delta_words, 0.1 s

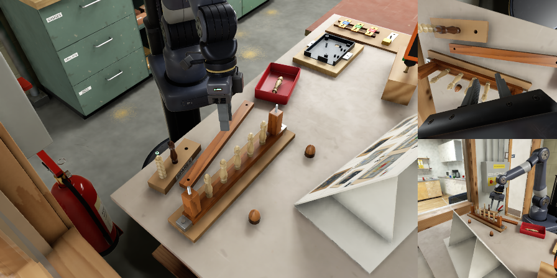R 5 538 572, 5 97 -23, 16 22 96, 36. Camera 1561, -5 72 69, 100 7 0

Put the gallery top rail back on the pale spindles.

R right 7 down 18 away 30 tipaway 3 ccw 20 tipleft 5 open 4
